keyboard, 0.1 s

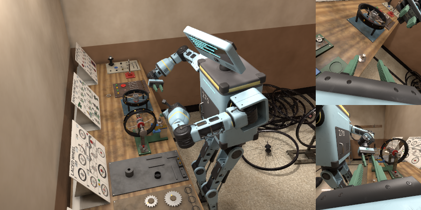R -2 971 1566, 25 1 -97, -95 -20 -25, 32. L 34 1053 1402, -40 62 68, 74 -21 63, 54. Base. Camera 1166, -1 58 82, 100 1 0

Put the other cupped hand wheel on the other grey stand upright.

L> a10 f11 w12 k3 e2 j2
